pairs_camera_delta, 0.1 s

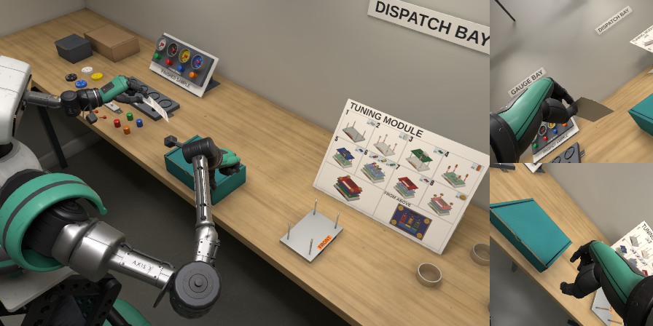R -71 44 1223, 0 73 68, 47 -61 64, 32, tips 15 15 124, 15 79 125, 6 44 74, -10 40 66, -22 39 60. L -328 -211 1392, 66 20 73, -55 79 28, 0, tips 16 -44 123, 17 -55 125, 7 -45 63, -10 -43 56, -22 -41 51. Base. Camera 1886, 0 -73 -68

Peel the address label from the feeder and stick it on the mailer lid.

R: position x=-1 y=-1 z=+1 rotation rx=-0.1 ry=+0.1 rz=-0.1 grip=-1 thumb thumb_x=+0 thumb_y=+0 thumb_z=+0 index index_x=+0 index_y=-1 index_z=+0 middle middle_x=+0 middle_y=+0 middle_z=+1 ring ring_x=+0 ring_y=+0 ring_z=+0 little little_x=+0 little_y=+0 little_z=+0 | L: position x=-1 y=+0 z=+1 thumb thumb_x=+1 thumb_y=-9 thumb_z=-3 index index_x=+2 index_y=+12 index_z=-5 middle middle_x=+0 middle_y=+0 middle_z=+0 ring ring_x=+0 ring_y=+0 ring_z=+0 little little_x=+1 little_y=+1 little_z=+1 | base forward=+1 left=-28 turn_left=+0.0
